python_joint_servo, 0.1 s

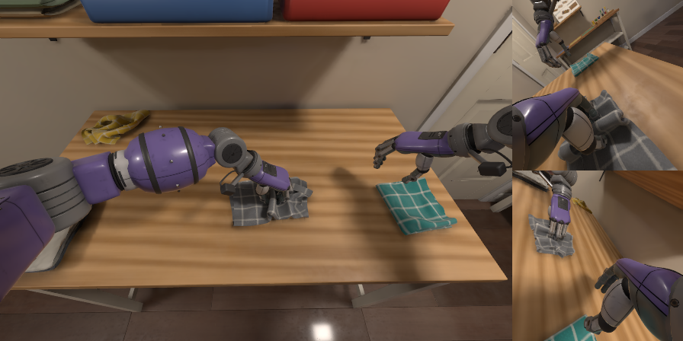R joints 123 77 -120 97 116 -36 -44, 486 -342 902, 1 1 -100, 70 71 2, 54, tips 15 12 124, 21 82 125, 4 82 125, -12 82 121. L joints 85 26 -84 90 82 -49 -32, 454 -46 815, 0 -1 -100, -4 100 -1, 17, tips 15 -30 124, 21 -61 125, 4 -64 125, -12 -58 121. Torso joints 439. Base. Head 0 52. Camera 158 0 1316, 62 0 -78, 0 -100 0
right.servo_j([2.151, 1.338, -2.090, 1.684, 2.033, -0.634, -0.760])
right.gripper.move(0.054)
right.move_thumb(0.015, 0.012, 0.124)
right.move_index(0.021, 0.082, 0.125)
right.move_middle(0.004, 0.082, 0.125)
right.move_ring(-0.012, 0.082, 0.121)
left.servo_j([1.484, 0.461, -1.467, 1.571, 1.435, -0.850, -0.561])
left.gripper.move(0.017)
left.move_thumb(0.015, -0.030, 0.124)
left.move_index(0.021, -0.061, 0.125)
left.move_middle(0.004, -0.064, 0.125)
left.move_ring(-0.012, -0.058, 0.121)
torso.move(0.439)
base.move(0.000, 0.000, 0.000)
head.move(0.001, 0.899)

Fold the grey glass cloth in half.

right.move_middle(0.004, 0.081, 0.125)
right.move_ring(-0.012, 0.081, 0.122)
left.servo_j([1.482, 0.460, -1.468, 1.568, 1.434, -0.848, -0.563])
left.gripper.move(0.008)
left.move_thumb(0.016, -0.039, 0.121)
left.move_index(0.021, -0.056, 0.124)
left.move_middle(0.004, -0.061, 0.124)
